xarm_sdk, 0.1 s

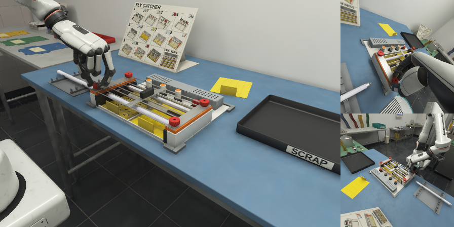R 456 162 85, -1 -1 -100, 54 -84 0, 19, tips 23 45 176, 33 86 177, 8 85 177, -14 61 80, -31 60 72. Base. Camera 69 -472 380, 67 55 -50, 64 -77 1
arm.set_servo_cartesian([456.0, 162.3, 84.5, -179.9, 0.9, 33.0])
arm.set_gripper_position(117)
arm.move_thumb(23.2, 45.4, 176.4)
arm.move_index(32.8, 86.0, 177.3)
arm.move_middle(8.2, 85.1, 177.0)
arm.move_ring(-14.3, 60.5, 79.5)
arm.move_little(-31.1, 59.5, 72.0)
base.move(0.0, 0.0, 0.0)

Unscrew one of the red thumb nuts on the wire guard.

arm.set_servo_cartesian([455.0, 159.7, 84.0, -180.2, 0.5, 58.0])
arm.set_gripper_position(23)
arm.move_thumb(22.7, 59.3, 173.0)
arm.move_index(32.8, 82.9, 176.3)
arm.move_middle(9.0, 81.4, 175.7)
arm.move_ring(-14.8, 60.4, 79.8)
arm.move_little(-30.4, 59.5, 72.0)
base.move(0.0, -0.1, 0.0)
